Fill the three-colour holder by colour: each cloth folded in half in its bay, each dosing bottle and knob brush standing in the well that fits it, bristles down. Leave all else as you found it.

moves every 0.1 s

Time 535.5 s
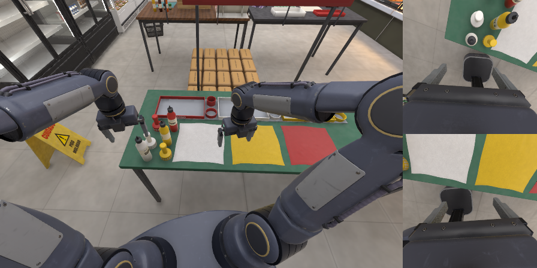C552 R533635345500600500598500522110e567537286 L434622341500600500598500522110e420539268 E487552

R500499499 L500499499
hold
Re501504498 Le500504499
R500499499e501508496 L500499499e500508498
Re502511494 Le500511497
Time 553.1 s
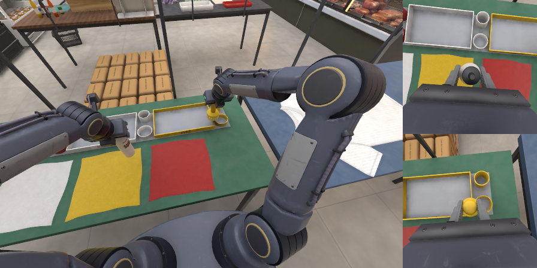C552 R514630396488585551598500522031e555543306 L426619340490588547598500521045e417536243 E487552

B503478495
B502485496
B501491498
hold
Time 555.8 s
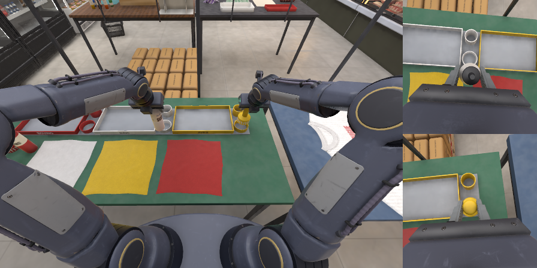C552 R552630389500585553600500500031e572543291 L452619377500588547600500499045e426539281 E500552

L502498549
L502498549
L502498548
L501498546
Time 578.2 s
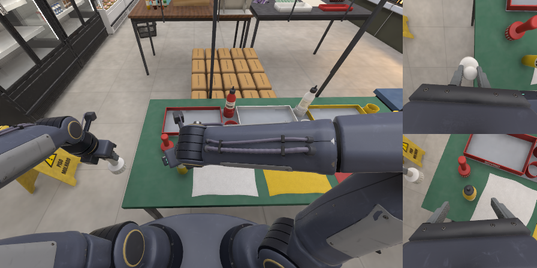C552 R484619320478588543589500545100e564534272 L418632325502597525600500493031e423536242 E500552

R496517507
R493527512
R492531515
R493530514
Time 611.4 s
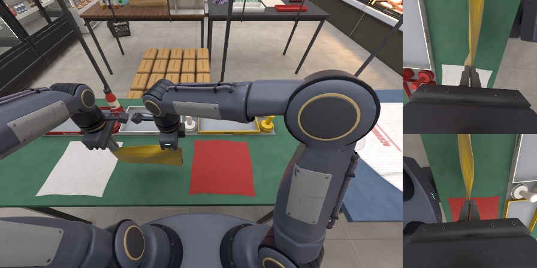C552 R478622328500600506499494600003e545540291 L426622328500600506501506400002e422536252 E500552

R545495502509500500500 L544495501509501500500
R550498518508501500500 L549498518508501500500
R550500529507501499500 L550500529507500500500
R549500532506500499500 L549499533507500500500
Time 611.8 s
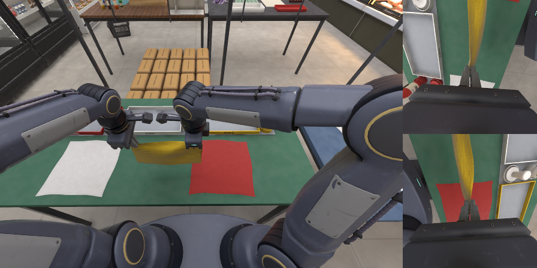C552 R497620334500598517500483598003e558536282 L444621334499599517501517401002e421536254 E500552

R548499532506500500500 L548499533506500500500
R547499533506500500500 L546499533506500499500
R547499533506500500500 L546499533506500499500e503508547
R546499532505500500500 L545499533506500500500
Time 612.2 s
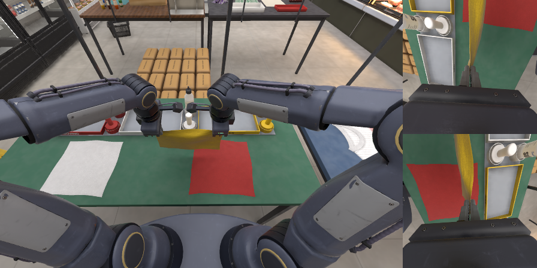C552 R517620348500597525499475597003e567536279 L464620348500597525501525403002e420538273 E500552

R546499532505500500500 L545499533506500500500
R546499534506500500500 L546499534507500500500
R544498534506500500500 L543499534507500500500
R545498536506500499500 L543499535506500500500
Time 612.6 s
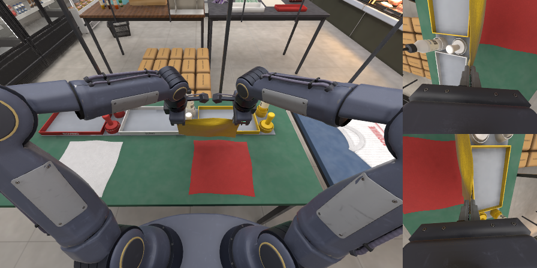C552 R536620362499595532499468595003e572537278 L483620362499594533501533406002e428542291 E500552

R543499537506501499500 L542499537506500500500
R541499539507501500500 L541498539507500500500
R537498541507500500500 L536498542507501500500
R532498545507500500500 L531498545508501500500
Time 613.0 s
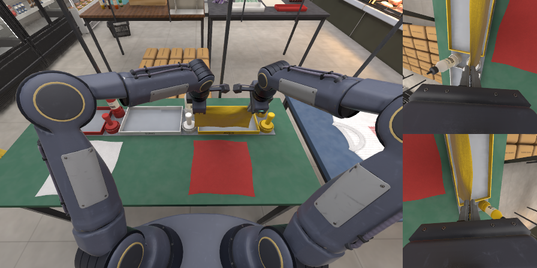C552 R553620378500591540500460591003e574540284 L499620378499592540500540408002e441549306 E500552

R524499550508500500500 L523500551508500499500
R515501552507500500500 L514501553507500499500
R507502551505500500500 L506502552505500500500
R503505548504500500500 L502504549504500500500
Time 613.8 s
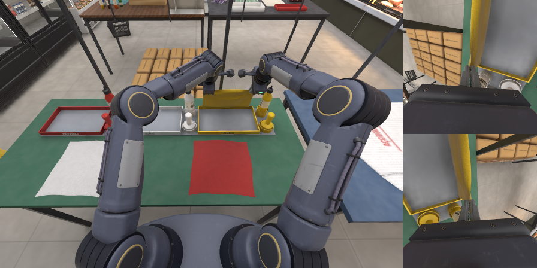C552 R561628415499587549499451587003e572557310 L507628415500587549501549413002e459571325 E500552

R499533491 L499533491
R499527477 L498528477
R500523467 L499524467
R499521464 L499521465
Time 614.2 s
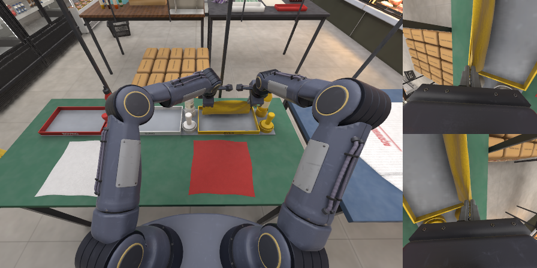C552 R561641408499587550500450587003e572555309 L507641408500587550501550413002e455569324 E500552

R500520467 L500519467
R499519472 L500519471
R500520474 L500520474
R500519476 L499520477
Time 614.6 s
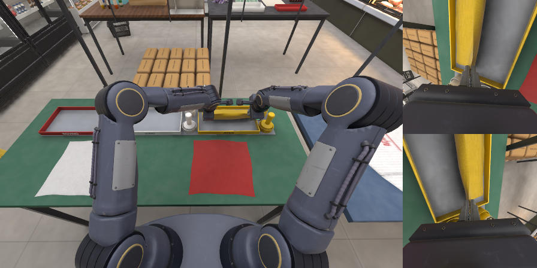C552 R561649396499587550500450587003e572552304 L508649396500587550501550413002e454564321 E500552

R500520477 L499520478
R499520478 L499519478
R499518480 L499518480e503500500
R499516483 L499516483e502501501
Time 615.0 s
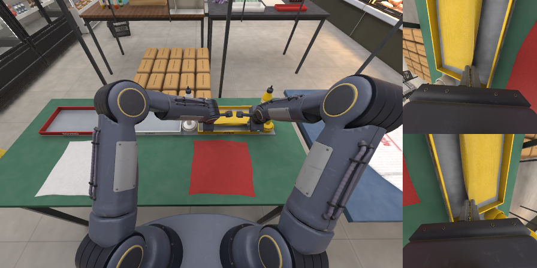C552 R561658388499587550500450587003e570550304 L507658388500587550501550413002e456562319 E500552

R499509490 L500509489
R500503495 L500503495
hold
hold
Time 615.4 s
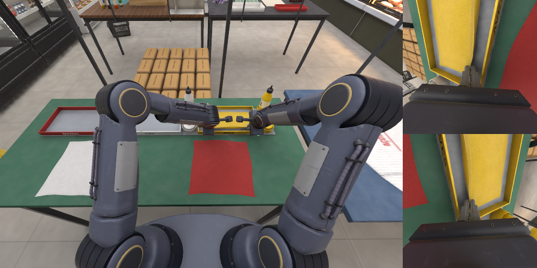C552 R561660385499587550500450587003e569550304 L507660385500587550501550413002e456562319 E500552

hold
hold
R499499500
R498499500 L499499500
hold
L499499499
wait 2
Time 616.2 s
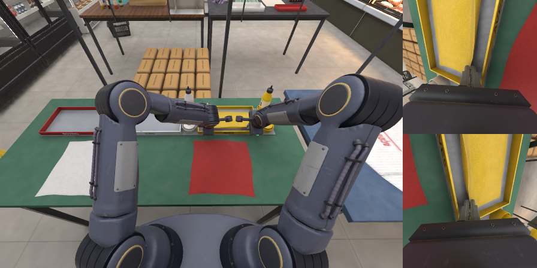C552 R561660385499587550500450587003e569550304 L507660385500587549500549413002e456562319 E500552

hold
R499499499500500500514 L499499499500500500514
hold
hold
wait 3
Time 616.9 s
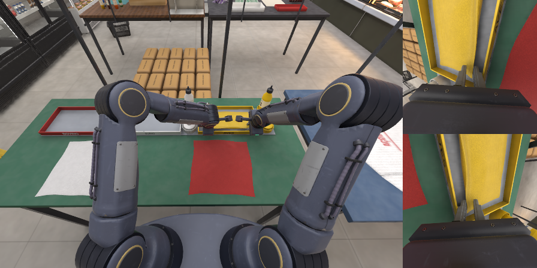C552 R561660385499587550500450587016e569550304 L507660385500587550500550413016e456562319 E500552

hold
R500500499
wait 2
R500491493 L500491494
R500481488 L500482488
R499472485 L500472484
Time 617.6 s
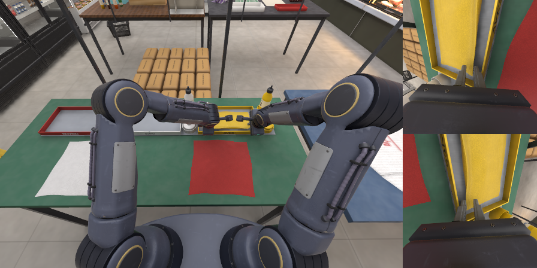C552 R561657383499587550500450587017e569548301 L507657383500587550501550413016e455560317 E500552

R499469483500500500529 L499469482500500500529
R497466475497500500500 L497466475497500500500
R494467466493501500500 L495467467493501500500
R490479455488501500500 L491479457488501500500
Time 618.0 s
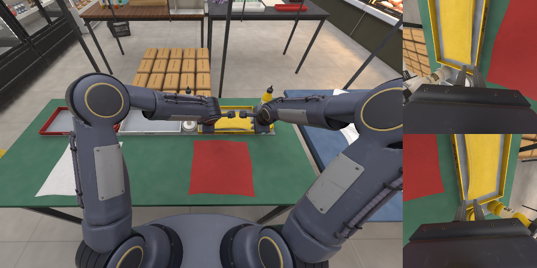C552 R560644373500589546500454589017e573541287 L506644373500589546500546411019e449552310 E500552

R486493448483501500500 L487493450483501501500
R484501445481501500500 L485501447481501501500
R484503445480501500500 L485503447480501500500
R484503446481501500500 L486504449481501500500
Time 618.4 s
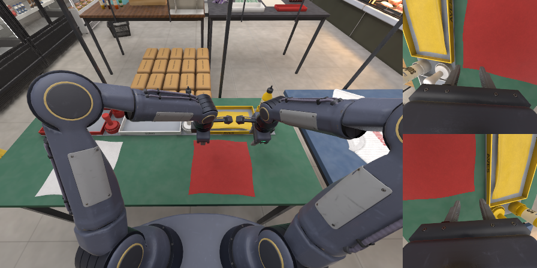C552 R554642352500597522501478597046e574538279 L501642352500597522498522403045e441548305 E500552

R486502450482501500500 L487503453482502500500
R488502459485501500500 L490502461485501500500e486502499
R491501471489501500500 L493501473489500500500
R496500485 L496501486
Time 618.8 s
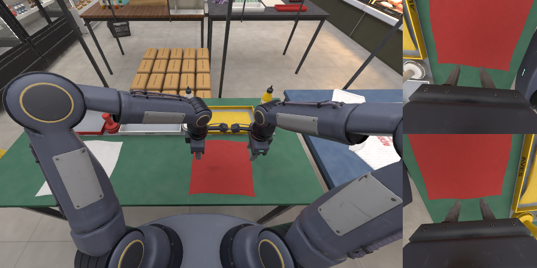C552 R549643335500600502503498600046e574537276 L497643337500600502497502400045e435548303 E500552

R499500494 L498500494
hold
hold
hold
hold
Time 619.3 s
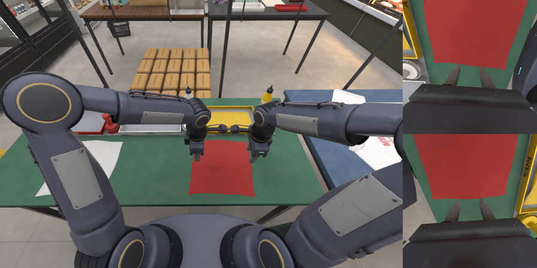C552 R549643334500600500503500600046e574537276 L496643335500600500497500400045e435548303 E500552

hold
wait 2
R499510498 L500510499500501500500
R499521497500501500500 L499522498
R499532496 L499532497
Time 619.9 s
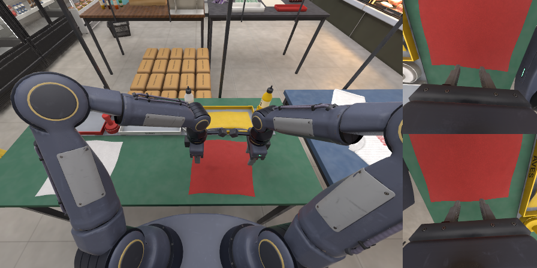C552 R549649333500600500504500600046e573538279 L496649335500600500496500400045e436549305 E500552

R499535495 L499535496500501500500
R499530495 L499530497
R499521497500501500500 L499521498
R499515499 L500515499
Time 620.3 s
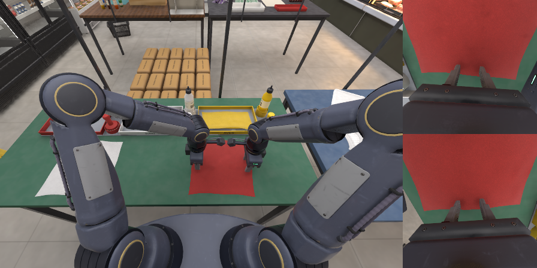C552 R548661332500600500505500600046e571541287 L496661334500600500495500400045e439553310 E500552

R500512499 L500512499
R500506499 L500506499
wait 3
R501501499500500500490 L499501499500500500490
R501501499500500500490 L498501499500500500490
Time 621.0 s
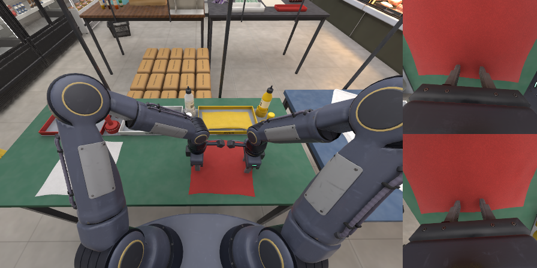C552 R549663332500600500505500600045e570542290 L496663335500600500495500400045e440554312 E500552

R502501499500500500490 L498501499500500500490
hold
hold
R500501499500500500490 L498501499500500500490
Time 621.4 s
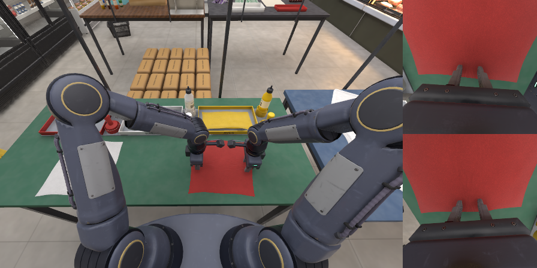C552 R549663332500600500505500600036e571542290 L496663335500600500495500400036e440554312 E500552

R500501499500500500490 L499501499500500500490
R500501499500500500490 L499501499500500500490
L499501499500500500490
R500501499500500500490 L499501499500500500490
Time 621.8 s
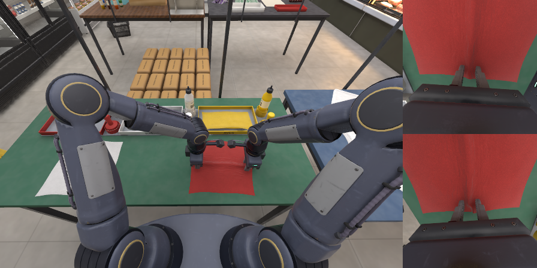C552 R549663332500600500505500600027e571542290 L496663335500600500495500400024e440554312 E500552

R500501499500500500490 L499501499500500501490
R500501499500500500490 L499501499500500501492
R500501499500500500490 L499501499500500500493
R500501499500500500491
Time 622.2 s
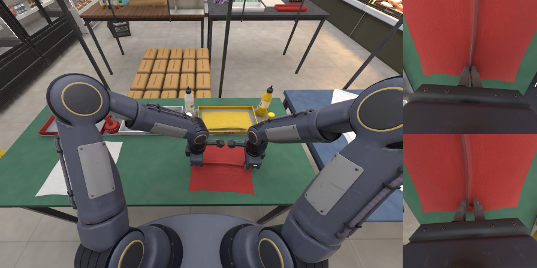C552 R549663332500600500505500600017e571542290 L496663335500600500495500400005e440554312 E500552

R500501499500499500491 L499501498500500500495
R500501499500499500491
R500501499500500500495
hold
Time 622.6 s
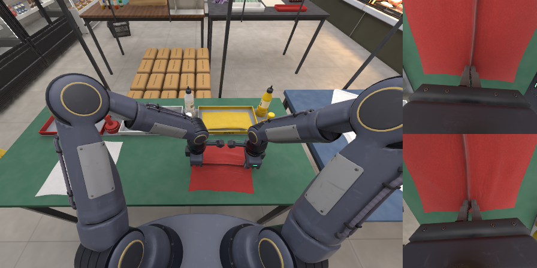C552 R549663332500600500504500600007e571542290 L496663335500600501495501400002e440554312 E500552

hold
R500498499 L499499498
R501496499 L499497498
L499497499
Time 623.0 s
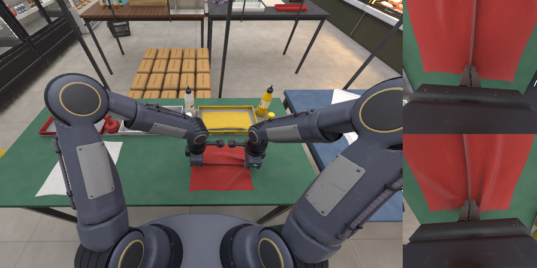C552 R549662332500600500504500600002e571541289 L496662334500600500495500400002e440554311 E500552

R500498499
hold
hold
R500487499 L499487499
R500474499 L499473499
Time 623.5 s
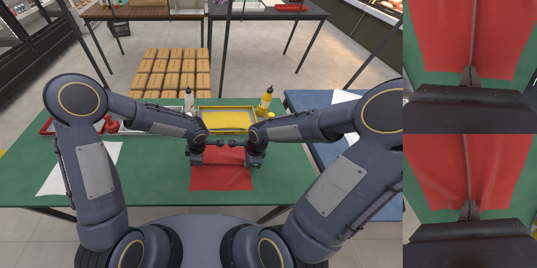C552 R549660332500600500504500600002e571541287 L496660334500600500495500400002e439553310 E500552

R500459499 L499459499
R500450499 L500450499
R498445499 L499446500
R495444501501500500500 L496445501
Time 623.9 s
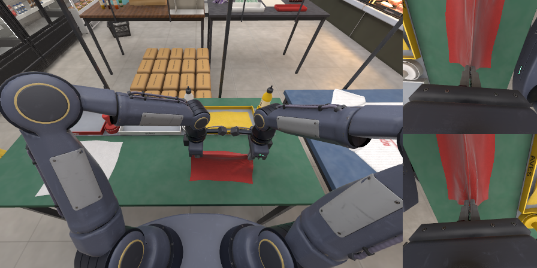C552 R548641332500600500505500600002e574537273 L496641335500600501496501400002e434547301 E500552

R485448506504500499500 L486449504503500500500
R474455511507499499500 L474456509507500500500
R461470516510499499500 L461471515511499500500
R452484520513499500500 L452485519513498500500
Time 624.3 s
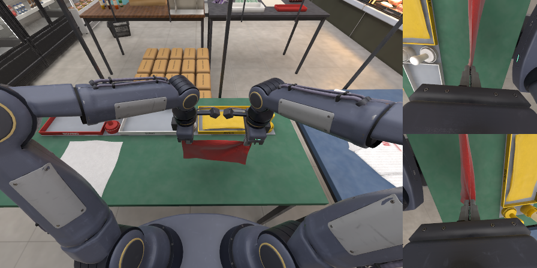C552 R539623336501600509504491599002e574536268 L486623339501600509496510401002e427541287 E500552

R447496523514499500500 L447496520514498500500
R446500523515498500500 L446500520515499500500
R447502522515498500500e472499522 L446501520515499500500
R446502522515499500500 L445501520515499500500
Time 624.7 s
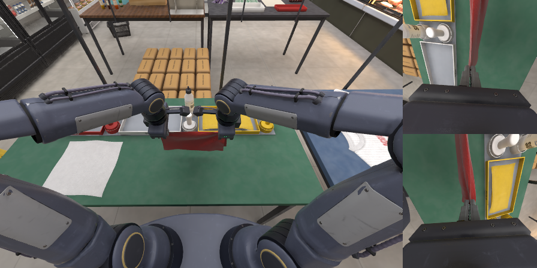C552 R517622346501596529501471596002e566535277 L464623347501595530498530405002e420538271 E500552

R448502522515499500500 L448501519514498500500
R452502521514499500500 L451501518513498501500
R461502517511499500500 L460500514511499501500
R473501512508499500500 L473500509508500500500
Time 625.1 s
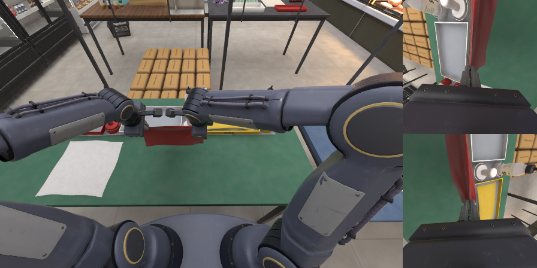C552 R497623354501589546500454589002e552536284 L444623355500589546500546411002e419537262 E500552

R486500506505499501500 L486499505505499500500
L496499501
hold
hold
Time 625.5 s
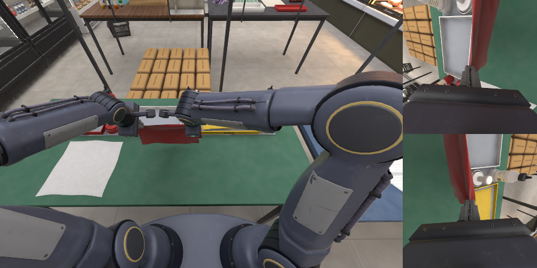C552 R493623356499587550500450587002e549537285 L440623356500587550500550413002e419537261 E500552

hold
hold
R502500499
R503500499 L502500499
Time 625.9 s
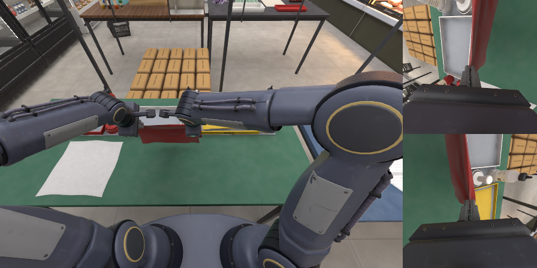C552 R493623356499587549500451587002e549537285 L440623356500587550500550413002e419537261 E500552

hold
hold
hold
hold
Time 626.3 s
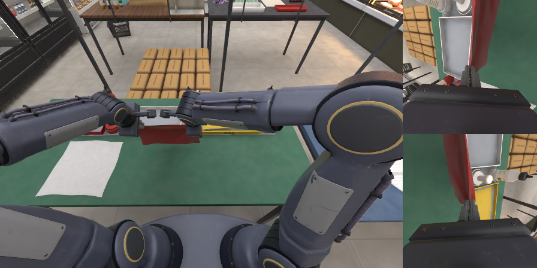C552 R494623356499587549500451587002e550537285 L441624356500587550500550413002e419537261 E500552

hold
hold
hold
hold
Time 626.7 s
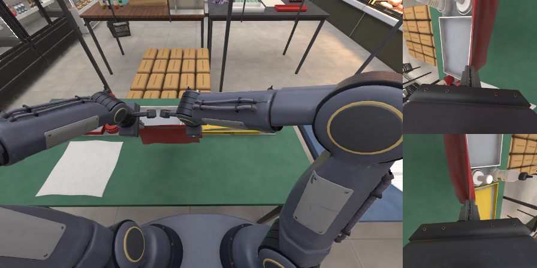C552 R494623356499587549500451587002e550537285 L441624356500587550500550413002e419537261 E500552

B500505500
B500512500
B500521500
B500530500
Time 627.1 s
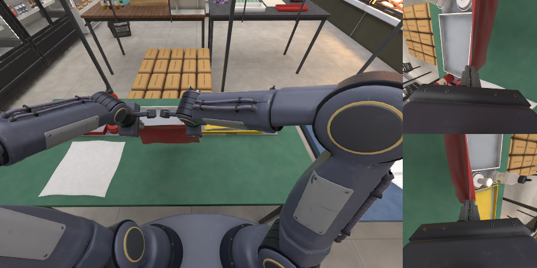C552 R493623356499587549500451587002e549537285 L440624356500587550500550413002e418537261 E500552

B500538500
B500545500
B500551500
B500556501
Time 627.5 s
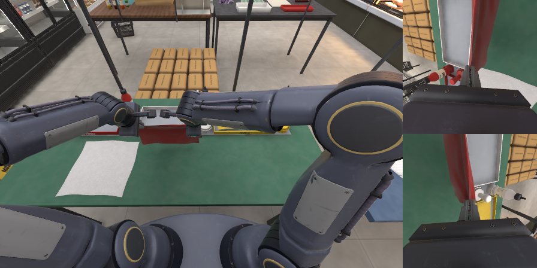C552 R493623356499587549500451587002e549537285 L441624356500587550500550413002e419537261 E500552

B500562501
B500566500
B500570500
B500572500
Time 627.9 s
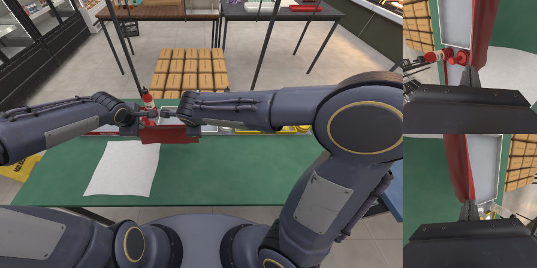C552 R494623356499587549500451587002e550537285 L441624356500587550500550413002e419537261 E500552

B500575501
B500575500
B500572500
B500570500
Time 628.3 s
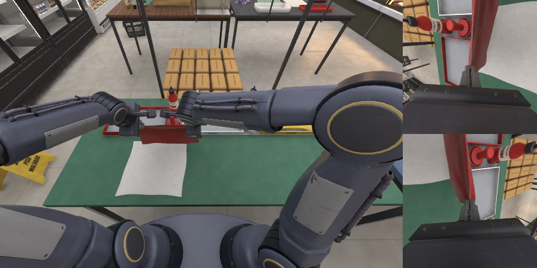C552 R494623356499587549500451587002e550537285 L441624356500587550500550413002e420537261 E500552

B500568501
B500565501
B500559500
B500554500
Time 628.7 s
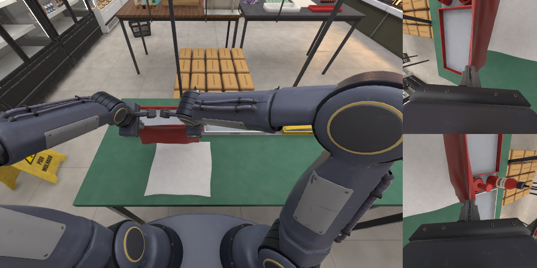C552 R494623356500587549500451587002e550537285 L441624356500587550500550413002e420537261 E500552

B500549500
B500542501
B500533500
B500526500
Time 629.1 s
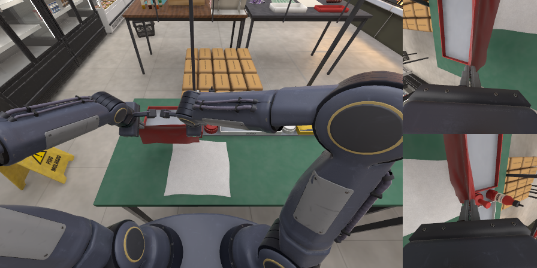C552 R494623356499587549500451587002e550537285 L441624356500587550500550413002e420537261 E500552

B500518500
B500510500
hold
hold
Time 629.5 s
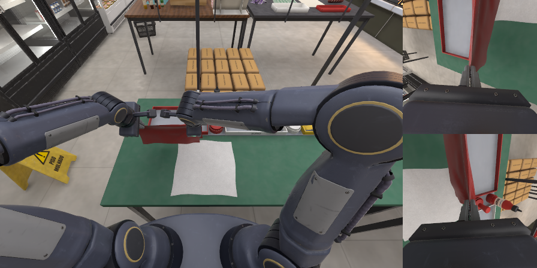C552 R494623356499587549500451587002e550537285 L441624356500587550500550413002e420537261 E500552

hold
hold
L500499499
hold
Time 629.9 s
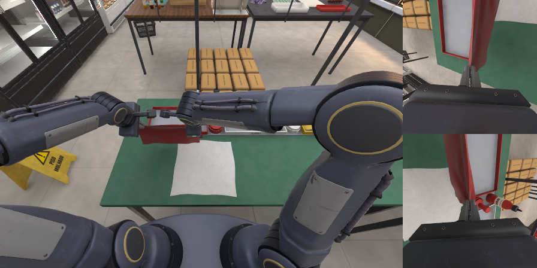C552 R494623356499587549500451587002e550537285 L441624356500587550500550413002e419537261 E500552

L501499499
hold
hold
R501496505 L501496505
